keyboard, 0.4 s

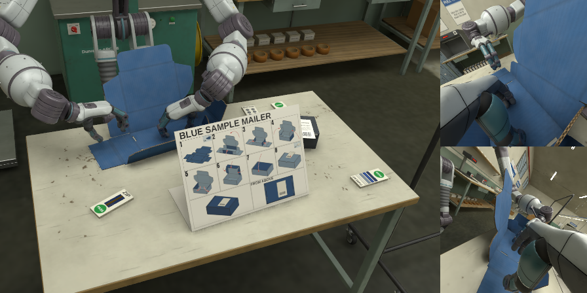R -304 947 1227, 29 94 18, 79 -34 50, 62, tips 21 17 153, 30 99 154, 6 100 155. L -83 995 1326, -10 98 17, 93 3 38, 65, tips 24 -14 153, 30 -99 154, 7 -98 153. Base. Camera 1019, 5 62 78, 100 -8 0

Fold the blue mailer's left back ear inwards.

R> r2 s3 L> x4 thumb -3 -2 0 middle -1 -1 2
